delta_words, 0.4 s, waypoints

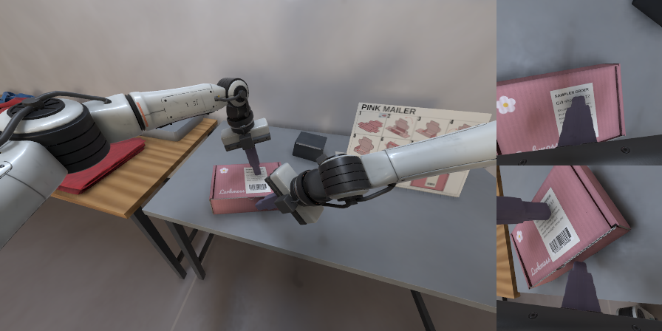R 37 393 293, -44 81 40, 63 59 -51, 0. L 30 367 413, 26 97 3, 96 -26 8, 0. Base. Head 0 40. Camera 1238, 0 64 77, 100 0 0

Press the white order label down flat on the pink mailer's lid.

R down 1 away 1 tipaway 0 L right 1 up 2 near 22 tipaway 0 E500500
